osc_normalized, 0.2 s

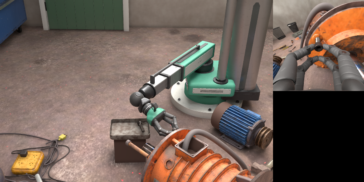R 261 738 277, -71 65 -27, 71 67 -23, 16, tips 19 -15 145, 18 17 147, -18 5 143, -18 -5 143. Camera 349 1907 1184, 6 -86 -51, -100 -6 -1

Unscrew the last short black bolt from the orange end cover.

[0.031, 0.033, 0.001, 0.422, -0.388, 0.158, 0.99, 0.000, -0.016, 0.013, 0.003, 0.021, 0.020, 0.000, 0.014, 0.015, 0.000, -0.010, 0.010]
